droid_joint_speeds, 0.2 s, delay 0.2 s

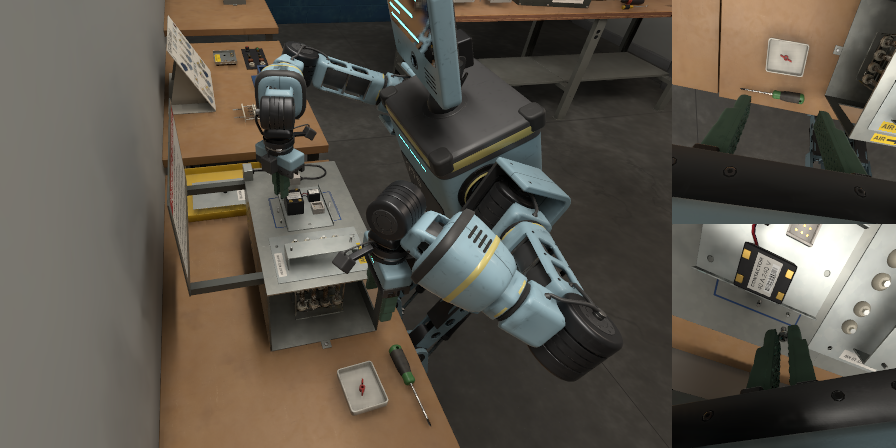R joints 132 17 -92 93 107 -92 -141, 474 -32 1056, -2 0 -100, -59 81 1, 10. L joints 136 76 -85 122 -71 108 -131, 369 364 1093, 0 -1 -100, -1 -100 1, 64. Torso joints 421. Base. Camera 618 822 1715, -24 -71 -66, -96 27 6

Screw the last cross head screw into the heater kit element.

[-0.18, -0.44, -0.10, -0.51, -0.14, 0.14, -0.66, 1.00, 0.02, -0.01, 0.01, -0.01, 0.01, 0.01, 0.01, 0.42, -0.005, 0.000, 0.000, 0.00]
